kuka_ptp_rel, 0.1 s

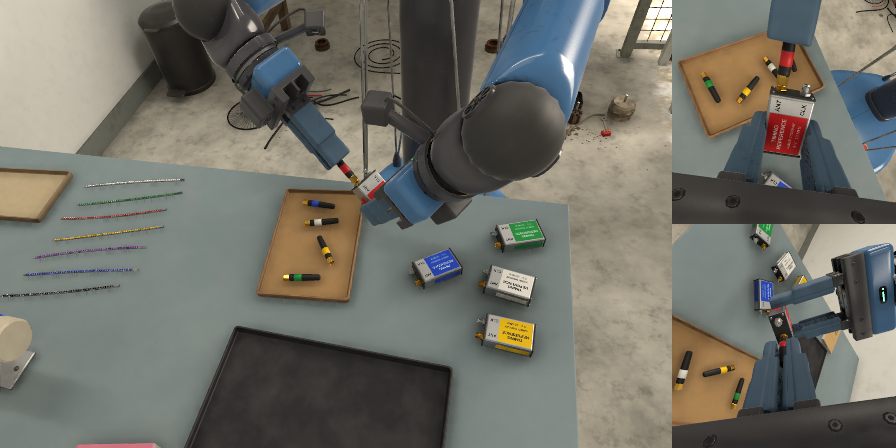R joints 10 -10 114 47 -80 34, 463 -117 155, 44 65 -61, 45 43 78, 7. L joints -18 27 65 37 -102 78, 495 -55 108, -35 -51 -79, -82 57 0, 34. Torso joints 751. Camera 875 -1 542, -61 -19 -77, -15 98 -12

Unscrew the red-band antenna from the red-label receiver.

R: PTP_REL {A1 0.02, A2 0.02, A3 0.05, A4 0.02, A5 -0.05, A6 -11.97}
R: GRIP(0.0)
L: GRIP(0.0)
